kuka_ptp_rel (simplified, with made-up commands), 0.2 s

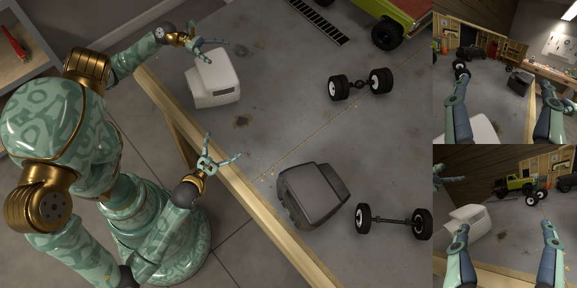R joints 28 29 -58 116 33 -15 103, 354 91 158, 45 89 -4, 88 -45 -15, 83, tips 0 -50 96, 0 49 97. L joints -23 28 49 130 101 -47 59, 318 323 253, 93 -38 4, -37 -90 24, 83, tips 0 50 96, 0 -49 97. Torso joints 478. Camera 444 -297 963, -12 43 -89, 99 12 -8

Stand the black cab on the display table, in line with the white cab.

R: PTP_REL {A1 -3.52, A2 -0.11, A3 4.18, A4 -2.35, A5 -1.91, A6 2.01, A7 0.67}
L: PTP_REL {A1 4.75, A2 6.24, A3 -12.25, A4 -0.09, A5 -18.79, A6 4.06, A7 19.15}
